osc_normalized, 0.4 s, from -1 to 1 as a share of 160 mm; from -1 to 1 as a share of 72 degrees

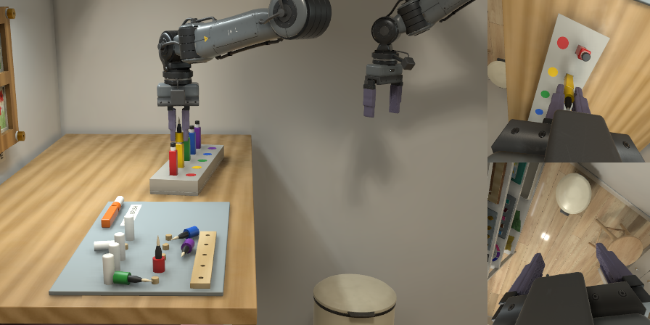R 80 -250 139, 0 0 -100, -17 -99 0, 94. L 343 240 113, -1 0 -100, 72 70 0, 19. Base. Camera -761 1309 437, 63 -74 -25, -76 -65 0

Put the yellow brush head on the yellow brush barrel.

[0.000, 0.000, 0.000, 0.000, 0.000, 0.000, -1.00, 0.002, -0.002, -0.001, -0.002, -0.001, -0.638, 0.73, 0.000, 0.000, 0.000]
